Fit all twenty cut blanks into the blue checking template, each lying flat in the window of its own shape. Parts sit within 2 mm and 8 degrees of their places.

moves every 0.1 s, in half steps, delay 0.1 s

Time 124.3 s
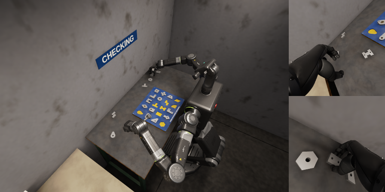C549 R512794585500600500429500571031t515524624i524570625m506570625r490540565l479539559e603721553 L469744380500600500573500432044t515483624i524424625m507424625r490460566l479461559e530719304

R500492498t503532488i498485495m499486494l501500497
R502478484500494500500t503530489i498485496r500500497
R503462462500486500500t503530489i498483495m499484494r500500497l501501498
R508460426500472502500l501501498
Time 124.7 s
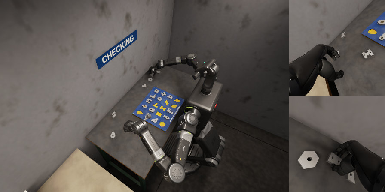C549 R512791582500600500427500568028t515526624i523570625m506569625r490540562l479539556e605720553 L469744380500600500573500432044t515483624i524424625m507424625r490460566l479461559e530719304

R512466393500460500500r500500497l500500498e539478509
R515474371500452500500r500500497l500500498e539480507
R515476363498448500500e525482505
R513480358498446500500r499501498l500501498
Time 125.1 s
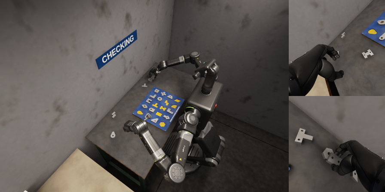C549 R513786562500600501412500548028t515526624i523569625m506569625r491540559l479540554e610717554 L469743380500600500573500432044t515483624i524424625m507424625r490460566l479461559e530719304

R515484359498446500500
R515484359498446500500
R515484359498446500500t502530488r500501499l500501498
R513484360500448500500e478490497
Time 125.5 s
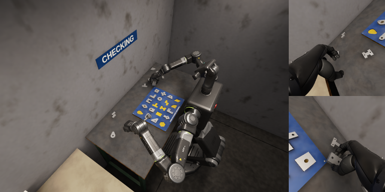C549 R516782532500600500401500510028t515526624i523569625m506569625r490541557l478541552e613715555 L469743380500600500573500432044t515483624i524424625m507424625r490460566l479461559e530719304

R513486360498448500500e468486496
R513486360498448500500r500501499
R515488361498446498500
R515486359500446500500
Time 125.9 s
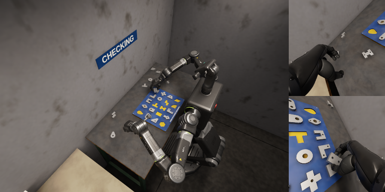C549 R518780505500600500403500476028t515526624i523569625m506569625r490542556l478542551e605714554 L469744380500600500573500432044t515483624i524424625m507424625r490460566l479461559e530719304

R515488361500448500500
R515496361498448500500e425498476
R515504363498448500500e412500464
R515510363498448500500
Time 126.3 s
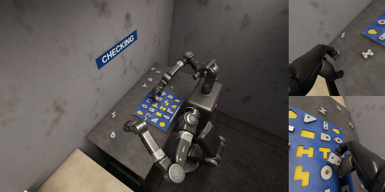C549 R520779482500600500415500448028t515526624i523569625m506569625r490542556l478542551e595714551 L469743380500600500573500432044t515483624i524424625m507424625r490460566l479461559e530719304

R514512365498448500500
R515512375498452500500
R513514391500460500500
R511522421500470500500
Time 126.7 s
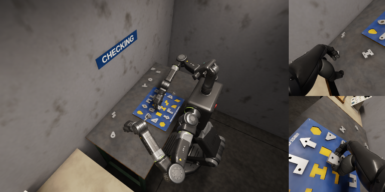C549 R522782454500600500439501421028t515526624i523569625m506569625r490542556l478542551e574716540 L469744380500600500573500432044t515483624i524424625m507424625r490460566l479461559e530719304

R507526450498480500500
R503524478
R503518492e491508491
R500508502500500502500
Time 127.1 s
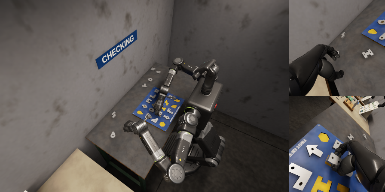C549 R522787447501600500446500416028t515526624i523569625m506569625r490542556l478542551e569719536 L469744380500600500573500432044t515483624i524424625m507424625r490460566l479461559e530719304

Rt501530489r500501500
R502498502
hold
hold
